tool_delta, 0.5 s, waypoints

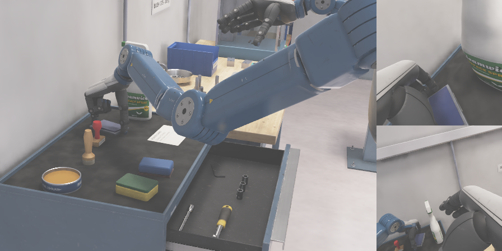R 183 330 1708, -69 58 -43, -64 -20 75, 136, tips 21 -15 175, 30 148 177, 6 149 178, -18 150 173, -40 147 146. L -229 651 1660, 0 100 1, 84 1 -55, 73, tips 21 -2 178, 21 -130 180, 9 -62 91, -14 -59 81, -31 -59 73. Camera 1631, 2 36 93, 100 -5 0

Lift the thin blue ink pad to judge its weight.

R500501501500500500500 L498500491500500500485t501493501i500506501m500498499r500498499l500500499
